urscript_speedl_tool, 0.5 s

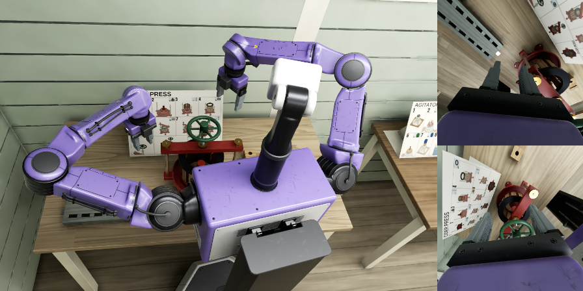R 111 777 837, 0 100 0, 70 0 -71, 79. L -184 898 715, 0 100 0, 74 0 67, 41. Base. Camera 1198, 7 78 63, 100 -9 0

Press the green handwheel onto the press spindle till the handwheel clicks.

speedl(in_tool([0.054, 0.000, -0.001, 0.01, 0.00, 0.00]), a=5) # right
rq_move(39) # right
speedl(in_tool([0.000, 0.000, 0.000, 0.00, 0.00, 0.00]), a=5) # left
rq_move(144) # left
set_base([0.000, 0.000, 0.000])
